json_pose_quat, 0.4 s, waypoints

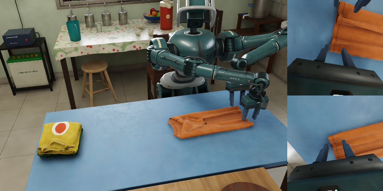R 494 127 848, -8 -3 -100, 0 -100 3, 44. L 368 131 848, 26 -4 -96, 0 -100 4, 44. Base. Camera 1357 -531 1578, -84 14 -52, 19 98 -4
{"right": {"position": [0.494, 0.127, 0.848], "rotation": [0.016, 0.999, 0.000, -0.039], "gripper": 0.044}, "left": {"position": [0.368, 0.131, 0.848], "rotation": [0.019, 0.991, 0.003, 0.132], "gripper": 0.044}, "base": [0.000, 0.000, 0.000]}

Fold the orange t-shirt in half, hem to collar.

{"right": {"position": [0.494, 0.131, 0.817], "rotation": [0.027, 0.999, -0.001, -0.040]}, "left": {"position": [0.368, 0.130, 0.819], "rotation": [0.019, 0.991, 0.003, 0.131]}}
